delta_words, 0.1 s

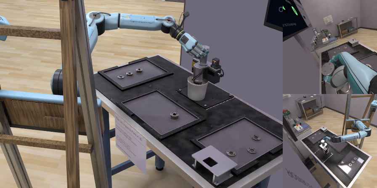R 335 741 1701, 82 56 9, 10 0 -99, 28, tips 15 25 124, 21 67 125, 4 70 125, -13 66 122, -28 65 110. Camera 1014, 1 51 86, 100 -1 0

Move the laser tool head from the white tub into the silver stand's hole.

R up 18 ccw 1 close 15t503527491i499483495m500492497r500496499l500500500
